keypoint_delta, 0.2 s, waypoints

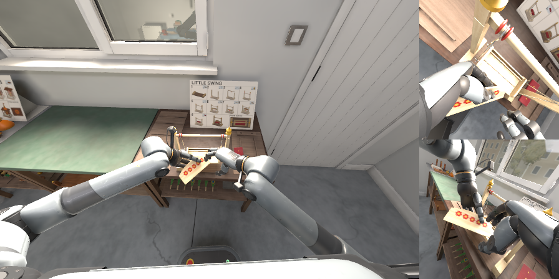R 14 504 312, -43 89 15, -55 -39 74, 54, tips 17 11 123, 27 81 125, 6 82 125, -13 40 66. L -57 534 355, 89 46 4, 43 -80 -42, 0, tips 17 -40 124, 24 -57 125, 6 -55 125, -13 -54 121. Base. Camera 1417, 0 74 67, 100 0 0

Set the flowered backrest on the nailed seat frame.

R540515494513505514519501527t500500500i500500500m500501500r500500500 L514485507493516495489516509t502481493i499511495m500507497r500501500 B500500500
